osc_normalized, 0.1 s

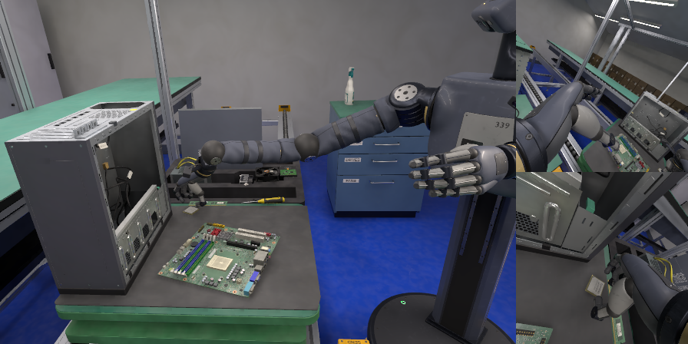R 602 -659 23, 0 1 -100, 33 -94 0, 32, tips 15 15 108, 16 79 109, 6 44 75, -10 40 66, -21 39 60. L 496 -2 323, 42 -87 -25, -89 -35 -28, 96, tips 15 12 123, 21 -106 124, 4 -106 125, -13 -107 122, -28 -104 102. Camera 1051 216 553, -59 -70 -40, -75 66 -4

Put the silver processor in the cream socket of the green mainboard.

[-0.001, 0.003, 0.004, -0.002, 0.005, -0.012, 0.33, 0.000, 0.000, 0.000, 0.000, 0.000, 0.000, 0.000, 0.000, 0.000, 0.000, 0.000, 0.000, 0.000, 0.000, 0.000, 0.000, 0.000, 0.000, 0.000, 0.000, 0.000, -1.00, 0.000, 0.000, 0.000, 0.000, 0.000, 0.000, 0.000, 0.000, 0.000, 0.000, 0.000, 0.000, 0.000, 0.000, 0.000]
